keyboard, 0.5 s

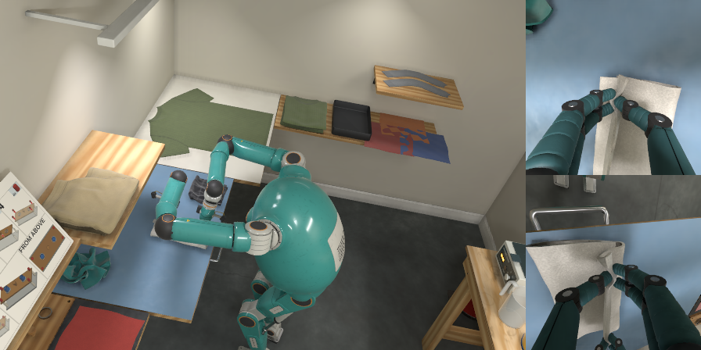R -75 1491 1327, -18 95 -24, -14 -26 -95, 0, tips 0 -10 146, 12 6 147, -12 6 147. L -251 1487 1373, -28 94 -21, 15 26 95, 0, tips 0 10 145, 12 -5 147, -12 -5 147. Base. Camera 2351, 8 64 76, 99 -13 0

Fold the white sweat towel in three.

R> d2 f6 w14 k3 L> d2 f6 w16 k3 l1
